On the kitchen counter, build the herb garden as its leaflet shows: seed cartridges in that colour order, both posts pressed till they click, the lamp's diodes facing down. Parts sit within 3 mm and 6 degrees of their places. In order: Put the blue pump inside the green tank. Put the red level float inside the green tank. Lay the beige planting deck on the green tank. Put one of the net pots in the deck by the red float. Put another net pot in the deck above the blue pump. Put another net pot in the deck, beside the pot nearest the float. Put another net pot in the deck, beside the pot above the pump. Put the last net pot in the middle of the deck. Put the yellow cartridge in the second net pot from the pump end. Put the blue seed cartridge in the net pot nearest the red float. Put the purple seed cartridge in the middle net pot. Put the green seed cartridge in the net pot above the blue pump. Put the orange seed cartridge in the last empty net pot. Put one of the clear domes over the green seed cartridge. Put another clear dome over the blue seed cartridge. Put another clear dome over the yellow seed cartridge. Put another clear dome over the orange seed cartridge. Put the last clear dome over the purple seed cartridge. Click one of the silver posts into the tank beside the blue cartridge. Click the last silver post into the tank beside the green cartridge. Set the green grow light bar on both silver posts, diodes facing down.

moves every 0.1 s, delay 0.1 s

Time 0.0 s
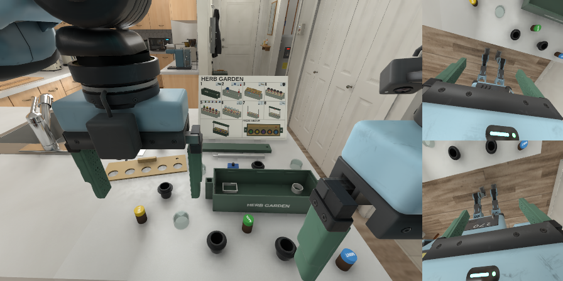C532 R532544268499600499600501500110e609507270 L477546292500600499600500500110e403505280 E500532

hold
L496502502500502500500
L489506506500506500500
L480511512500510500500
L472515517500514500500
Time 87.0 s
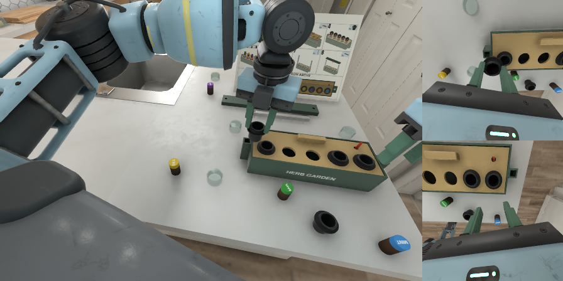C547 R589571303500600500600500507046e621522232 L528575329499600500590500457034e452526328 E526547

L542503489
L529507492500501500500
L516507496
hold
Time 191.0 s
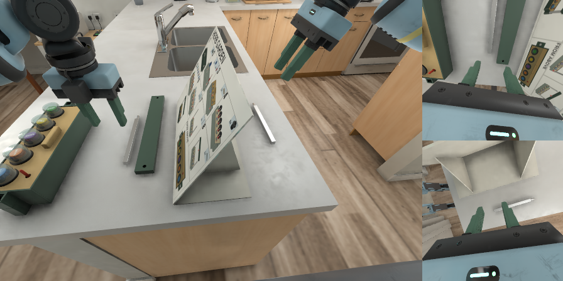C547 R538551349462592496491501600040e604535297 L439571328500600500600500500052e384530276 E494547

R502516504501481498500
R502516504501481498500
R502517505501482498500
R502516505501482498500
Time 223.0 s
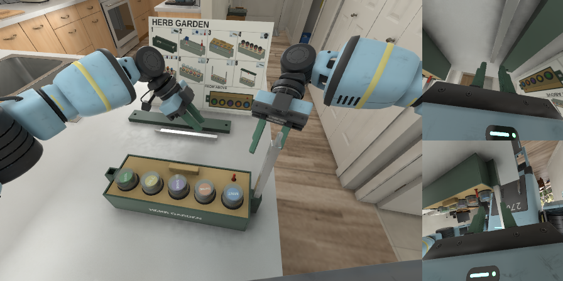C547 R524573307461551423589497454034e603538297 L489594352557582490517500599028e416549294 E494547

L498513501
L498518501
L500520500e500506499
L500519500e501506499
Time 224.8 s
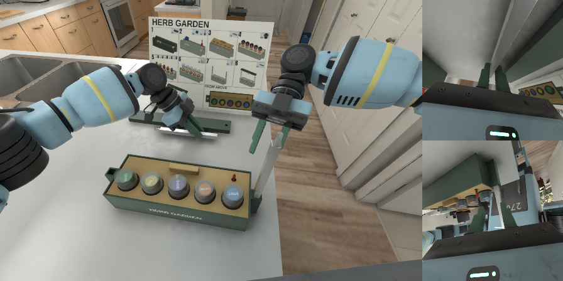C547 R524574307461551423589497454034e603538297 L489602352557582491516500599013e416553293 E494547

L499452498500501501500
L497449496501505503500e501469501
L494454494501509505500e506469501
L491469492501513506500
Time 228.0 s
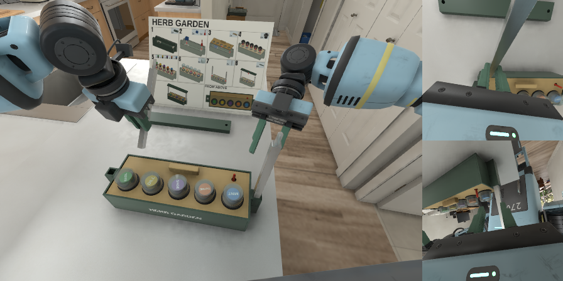C547 R524573307461551423589497454034e603538297 L457574330510596526593500463013e386529278 E494547

L493499493507516496500
L493498493507516496500e480504481
L493498493507516495500e479506479
L493498493506516495500
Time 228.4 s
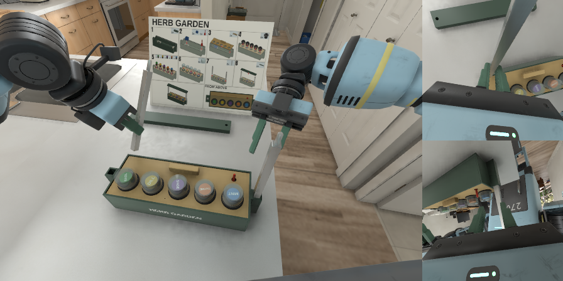C547 R524574307461551423589498454034e603538297 L453574327524592532581500441013e377532270 E494547

L493499492506516495500
L494498492506516494500
L494498492505517494500
L493497492505517493500
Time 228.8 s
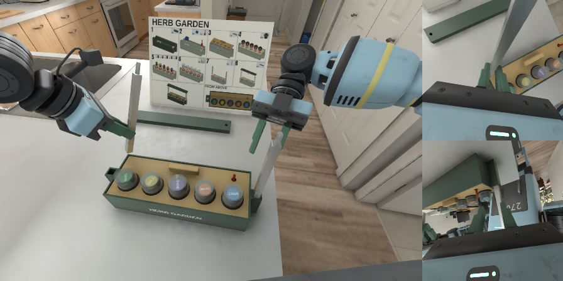C547 R524574307461551423589497454034e603538297 L451573323539586532564500423013e369537261 E494547

L493498491505516493500
L493499490504516493500
L493498490503516493500
L493498491503516493500
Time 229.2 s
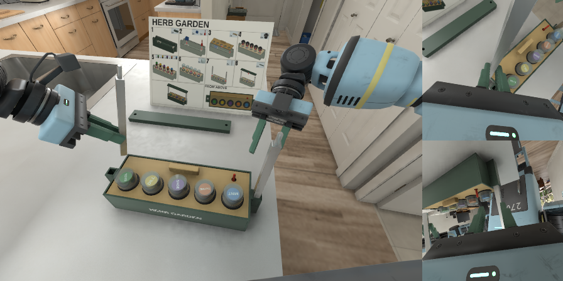C547 R524574307461551423589497454034e603538297 L448572319556579526542500409013e363542253 E494547

L493498491503517492500
L493498490502517492500
L493498490502516492500e497504493
L493498490501516492500
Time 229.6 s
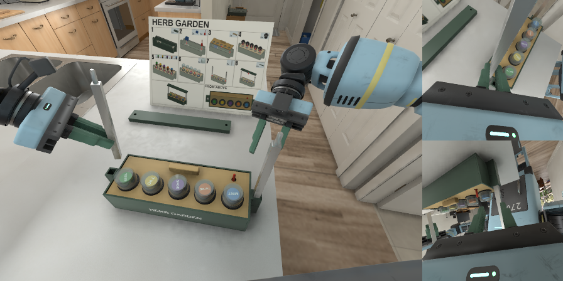C547 R524574307461551423589497454034e603538297 L445571315570571513519499402013e361546248 E494547

L493498489501517492500
L492499489500517492500
L492501489500516493500
L494504491500512494500
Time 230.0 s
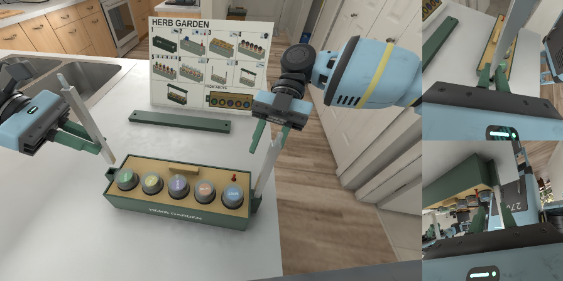C547 R524573307461551423589497454034e603538297 L441571310579561495494500400013e360548247 E494547

L496507494499508496500
L498505497499504498500
L500502499
hold
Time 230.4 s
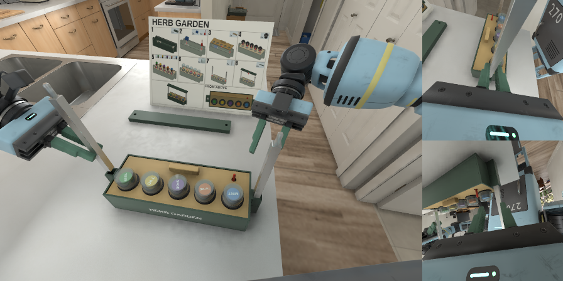C547 R524573307461551423589497454034e603538297 L440573307581557486483499401013e361551247 E494547

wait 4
L500505500500500501500
L500509500500500502500
L500508500
L500506501
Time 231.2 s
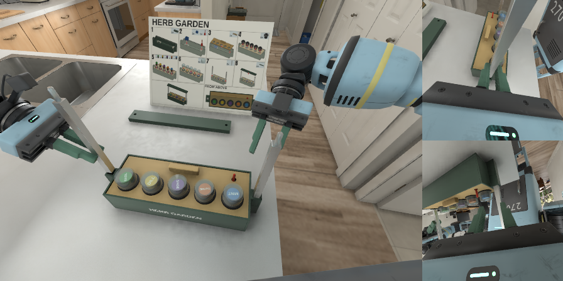C547 R524574307461551423589497454034e603538297 L440575308580558486483499401013e361551247 E494547

L500506500
L500506500
hold
hold
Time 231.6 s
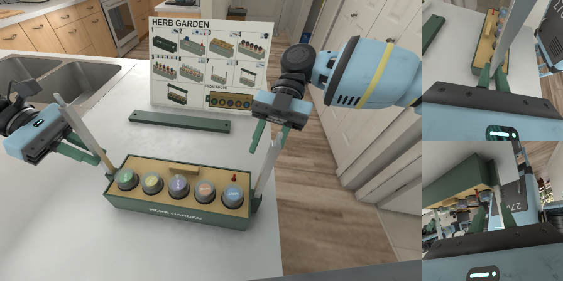C547 R524574307461551423589497454034e603538297 L440577308580559486483499401013e361552247 E494547

hold
L500505500
L500511500
L500513500
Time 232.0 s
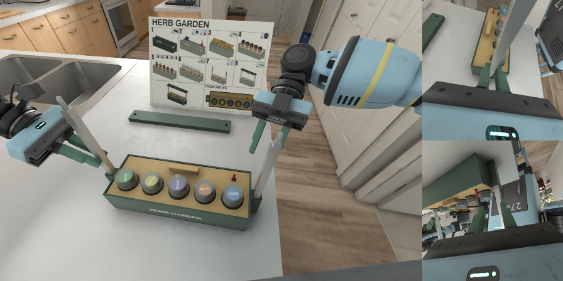C547 R524573307461551423589497454034e603538297 L440579308580559486483499401013e361552247 E494547

L500512500e500500500
L500511500
R500500500 L501510500
L501511500
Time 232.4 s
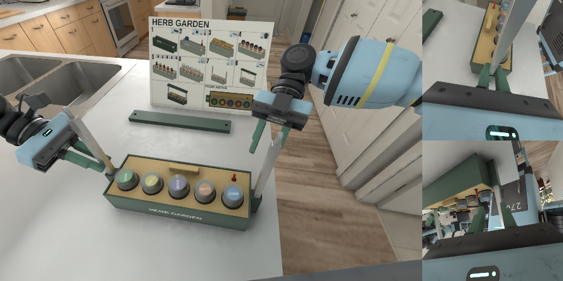C547 R524573307461551423589498454034e603538297 L440583308580558486483499401013e361553247 E494547

L502514500
hold
hold
hold
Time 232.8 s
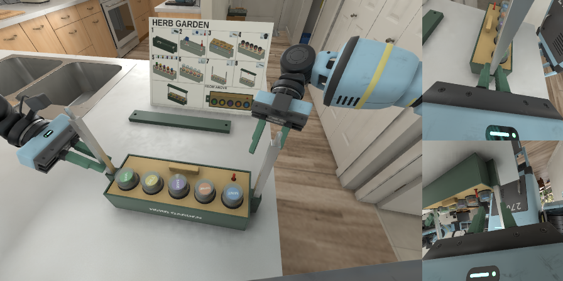C547 R524574307461551423589497454034e603538298 L440584308581557486483499401013e361554247 E494547

L501508500
L500504500
L500501500
L500500500
L500499500
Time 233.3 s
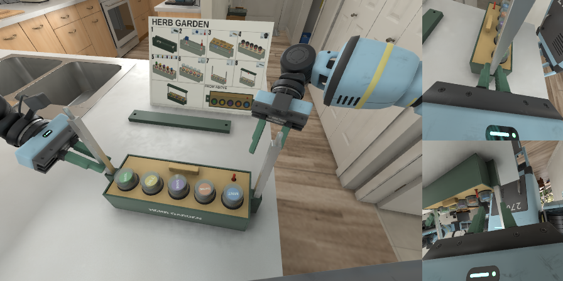C547 R524573307461551423589497454034e603538297 L440583307581557486483499401013e361554247 E494547

hold
hold
R500500500500500500540 L500499500500501501521
R500500500500500500540
R500500500500500500537
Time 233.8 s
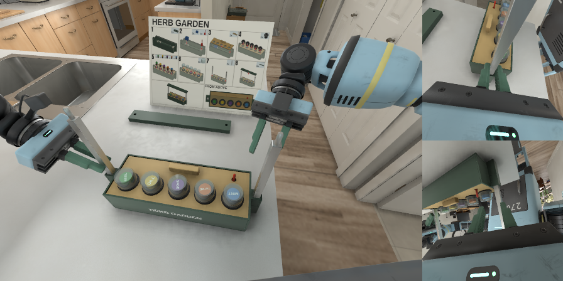C547 R524573307461551423589497454041e603538297 L440584307580558485483499401013e361554247 E494547

hold
hold
hold
R499501501501499499500 L496498501
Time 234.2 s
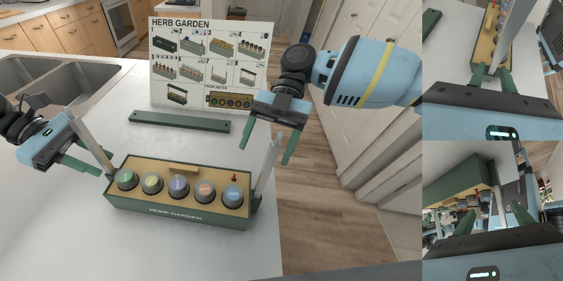C547 R524573307461551423589497454078e603538297 L440583308580558485483499402034e361553247 E494547

R497502504503496498500 L487494503
R494504509506492497500 L479489504
R491506513509489496500 L473486505
R489506515511487496500 L476488504
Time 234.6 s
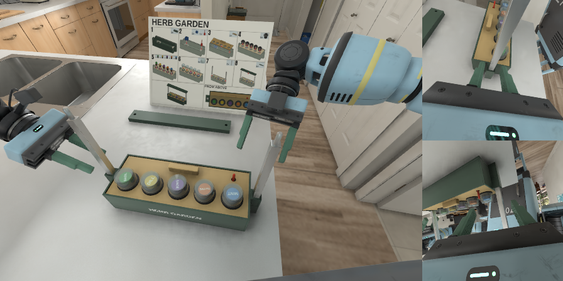C547 R523574309468555423591497459078e599537300 L434580309580559485483499402034e360552246 E494547

R489506516512486496500 L485493502
R490506516512486496500 L494498501
R490506516512487497500e471489507
R489506516513487498500
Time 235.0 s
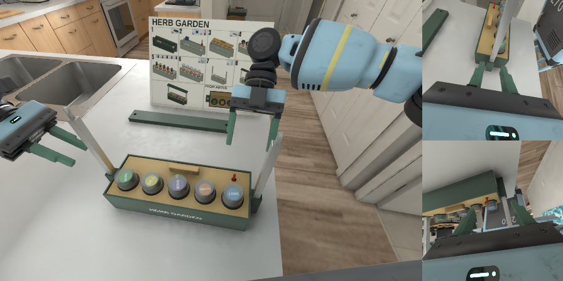C547 R518577316487569429598497478078e585534305 L427577310580558485483499402034e360551245 E494547

R488506517513486499500 L500500500
R488507517512486499500
R488506517512486500500
R489505517513486501500
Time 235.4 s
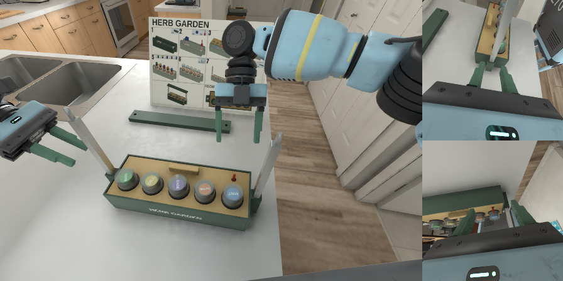C547 R513580323502581442600497499078e573531307 L427577310580559485483499402034e360551245 E494547

R488505518513487501500
R487505518513487502500
R487505517512486503500
R487505517512486503500e487493499
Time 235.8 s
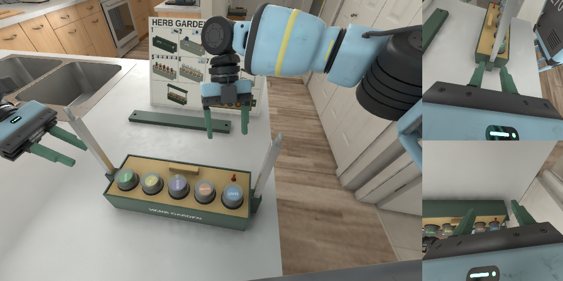C547 R508582331510591459598497519078e565529307 L427577310580559485483499402034e360551245 E494547

R486505518512486504500
R486504518512486505500
R486504517511487505500
R486504517511487506500
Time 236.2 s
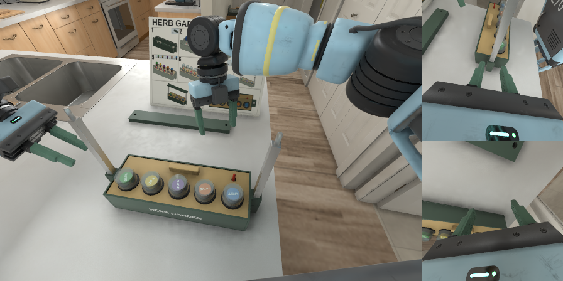C547 R502584339511597478592498539078e560527307 L427577310580559485483499402034e360551245 E494547

R485504518511486506500
R485504517511486507500
R484504517510486508500
R485503517510487508500
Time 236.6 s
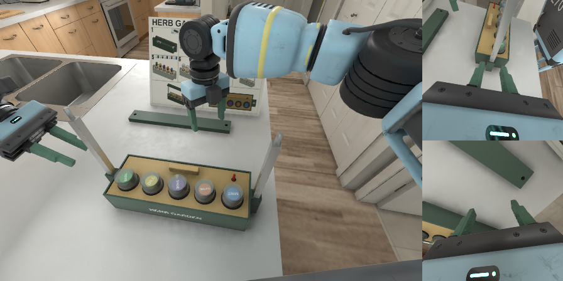C547 R495586346505600496582498558078e559528307 L427577310580559485483499402034e360551245 E494547

R484503516509487508500
R484503516509486509500e502503501
R484503516509486509500
R484503516508486510500
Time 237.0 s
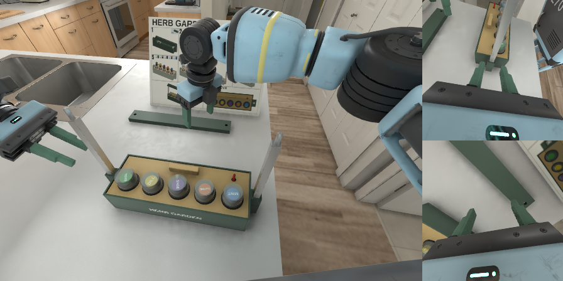C547 R488587353492599509568499573078e559530307 L427577310580559485483499402034e360551245 E494547

R484503515507486510500
R484502515507487510500
R483502515506487511500
R483503515505486511500
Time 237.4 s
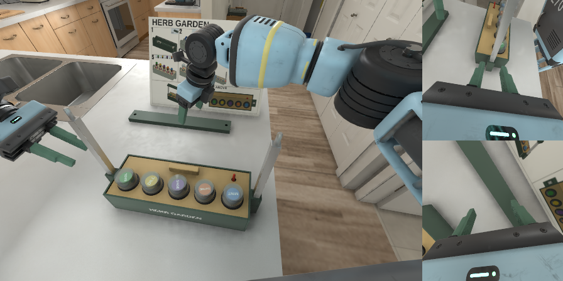C547 R481588360475595516551499586078e560534308 L427577310580559485483499402034e360551245 E494547

R484503514505486511500
R484503514505486512500
R484504514504486512500
R486508512503488510500
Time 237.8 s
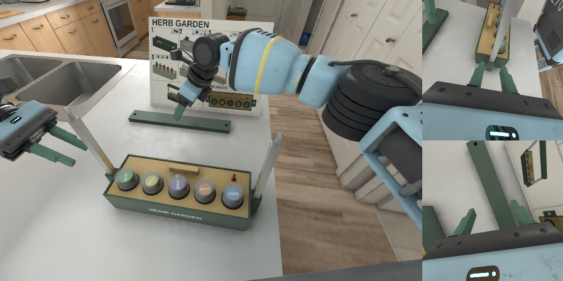C547 R474590366455588514531500595078e558542308 L427577310580559485483499402034e360551245 E494547

R490512508502492507500
R494511504502496504500
R498505501501498502500
R500501500
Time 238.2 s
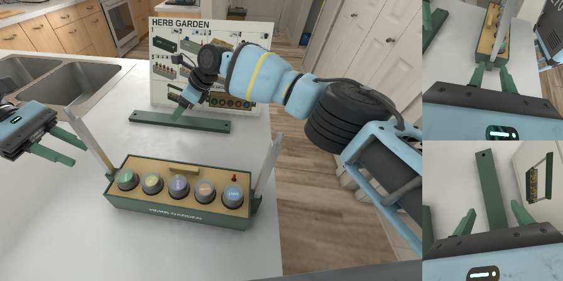C547 R469594370444582510518500598078e554549308 L427577310580559485483499402034e360551245 E494547

hold
hold
hold
R501506501
R502512501500499500500
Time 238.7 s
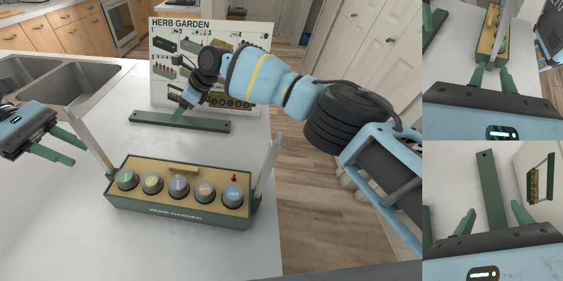C547 R469594370443582510517500599078e553549308 L427577310580558485483499402034e360551245 E494547

R501518501
R500520501
R500520500e499507499
R500516500
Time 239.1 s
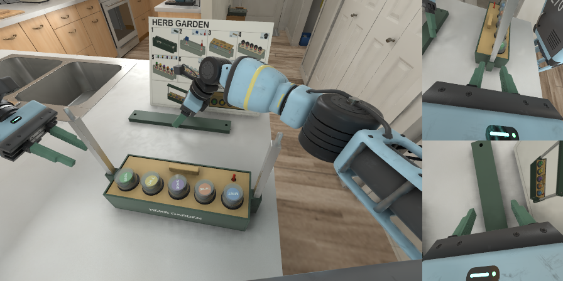C547 R469602370443582509516500599078e552553307 L427577310580559485483499402034e360551245 E494547

R501509500
R500503500
hold
hold
hold
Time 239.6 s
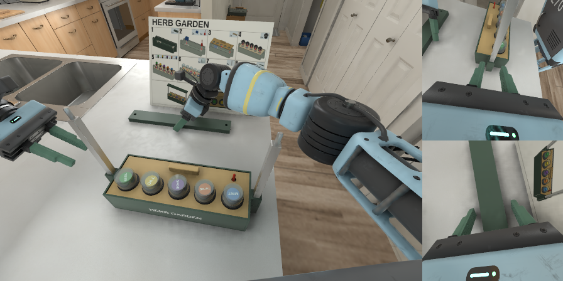C547 R469605370443582509516500599078e552554307 L427577310580559485483499402034e360551245 E494547

R500500500500500500460
R500500500500500500460
R500500500500500500460
R500500500500500500460
R500500500500500500490
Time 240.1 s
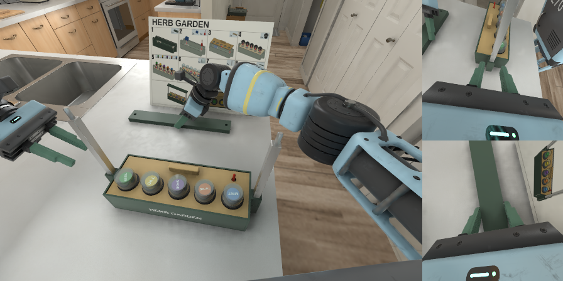C547 R469605370443582509516500599049e552554307 L427577310580559485483499402034e360551245 E494547

R500500500500500500490
R500494500500500500490
R500483500
R499467500
R500453498
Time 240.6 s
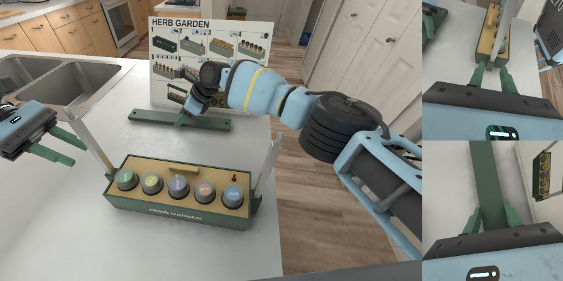C547 R469602370443582509516500599049e552553307 L427577310580558485483499402034e360551245 E494547

R501445494
R502446486e516470502
R503451477e524470500
R505456468
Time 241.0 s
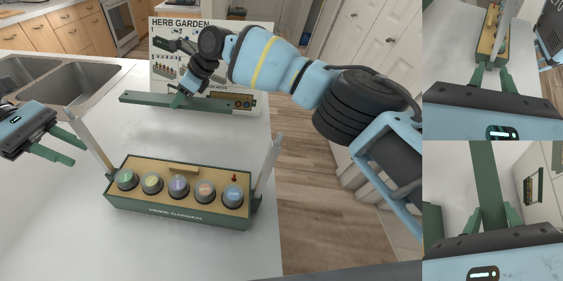C547 R469581367444582509517500599049e557542308 L427577310580558485483499402034e360551245 E494547

R506462460
R506468455
R507470452e529480494
R507471451e525479493
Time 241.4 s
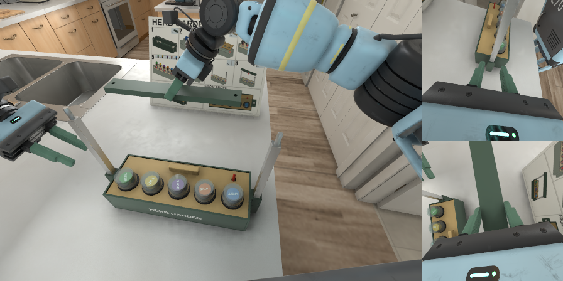C547 R472564351444582510517500599049e570532307 L427577310580558485483499402034e360551245 E494547

R507472452e523481492
R507472452e518480492
R506471452e516479491 Le499497499
R506471452e513478490
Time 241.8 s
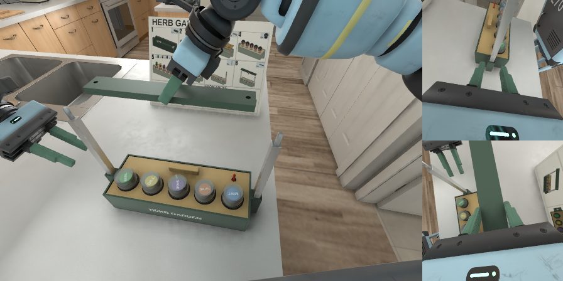C547 R475552330444582510517500598049e580522304 L427577310580558485483499402034e360551245 E494547

R507472452e512480490
R507473451e511479489
R506480457
R504488468
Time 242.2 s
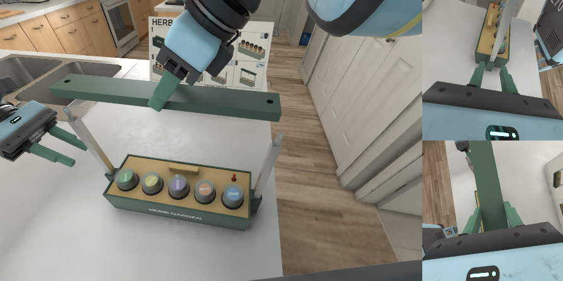C547 R478540309444582510517500598049e585513299 L427577310580558485483499402034e360550245 E494547

R502497481
R501499493
hold
hold
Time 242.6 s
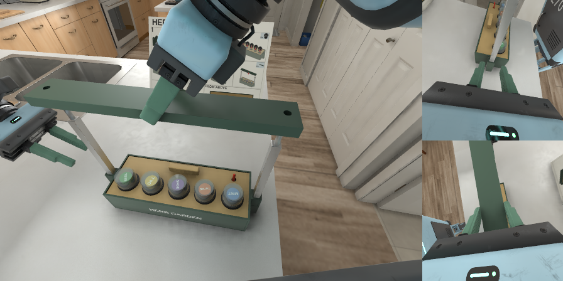C547 R480537300444582510517500598049e587510297 L427577310580558485483499402034e360550245 E494547

hold
hold
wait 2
R501507501501500500500
R502514502
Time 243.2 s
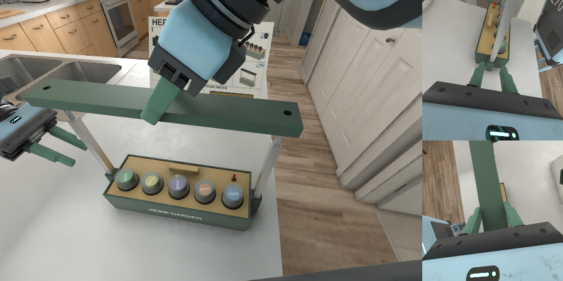C547 R480537300444582510517500599049e587510297 L427577310580558485483499402034e360550245 E494547

R502510501
hold
hold
R500500500
hold
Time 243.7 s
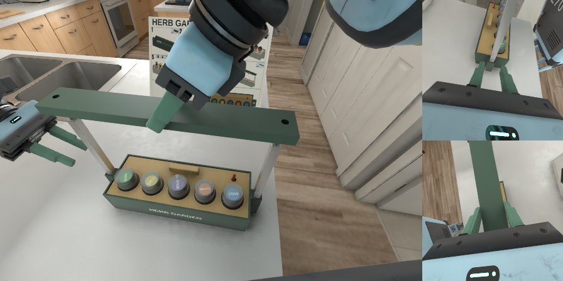C547 R480541301444582511517499599049e588512298 L427577310580558485483499402034e360550245 E494547

hold
hold
R500502500
R501504500
R501507500
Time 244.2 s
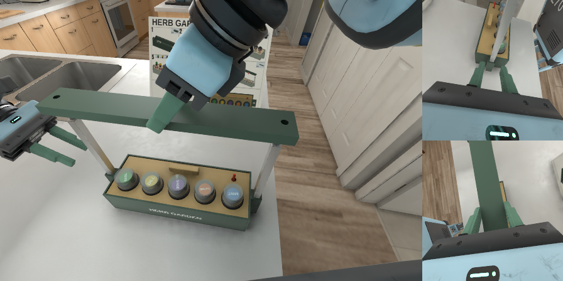C547 R480541301444582511517499599049e588512298 L427577310580558485483499402034e360550245 E494547

R500509500
R500510500e503502500
R500510500
R500507499
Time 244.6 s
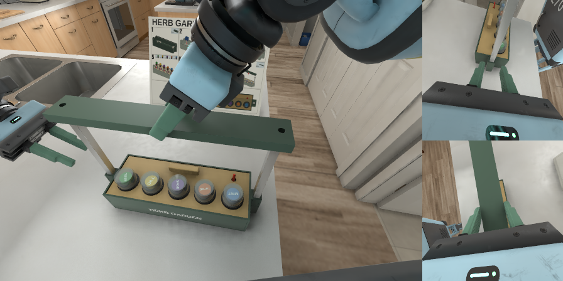C547 R480545301444582511517499598049e588514298 L427577310580558485483499402034e360550245 E494547

R500505499
R500502500
hold
hold
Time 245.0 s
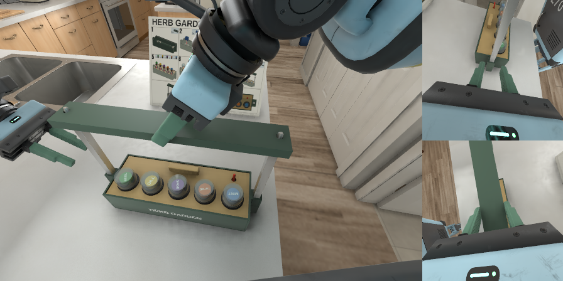C547 R480548301444582511517499599049e589515299 L427577310580558485483499402034e360550245 E494547

hold
hold
R500501500500500500516
hold
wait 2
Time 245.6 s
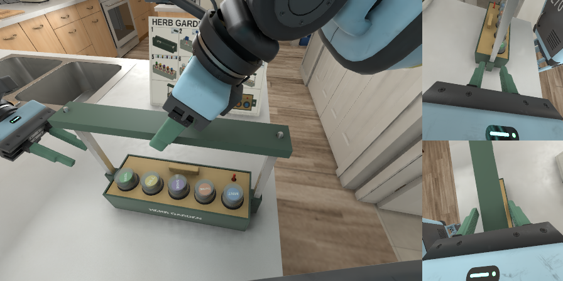C547 R480548301444582510517499599065e589515299 L427577310580558485483499402034e360550245 E494547

R500495500 L496499500
R500486500 L489498499
R507475501 L478497498
R519466501 L466496496
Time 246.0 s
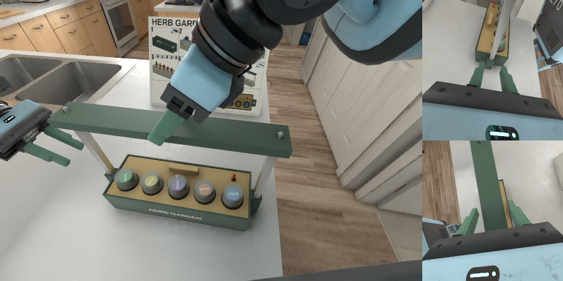C547 R481544301444582510517499599065e588514298 L424576309580559485483499402034e359550244 E494547

R532463503501500500500e525490485 L465495496
R541466504e531493482 L473496497
R546469504 L485498499
R547472505 L494499500
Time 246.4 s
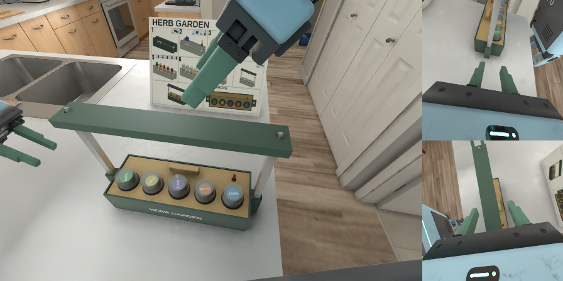C547 R495529302443582511517498599065e598510293 L411575308580558485483499401034e358549241 E494547

R542475505
R532481503 L500500500
R519488502
R507495501
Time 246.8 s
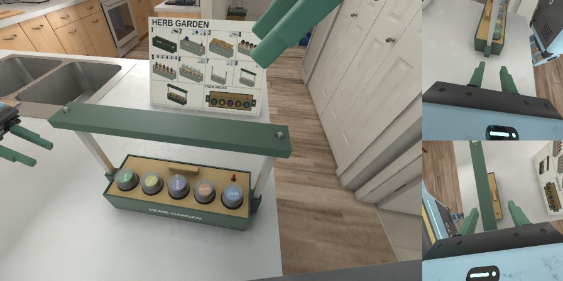C547 R512518304443581511517499599065e609512286 L410575308580558485483499402034e358549240 E494547

R501500500
hold
hold
hold
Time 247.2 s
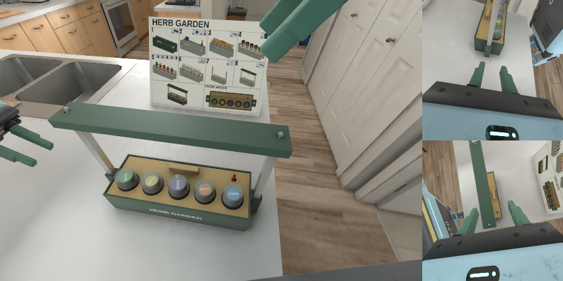C547 R513518304443582511517499599065e610512285 L410575308580558485483499402034e358549240 E494547

hold
hold
hold
hold
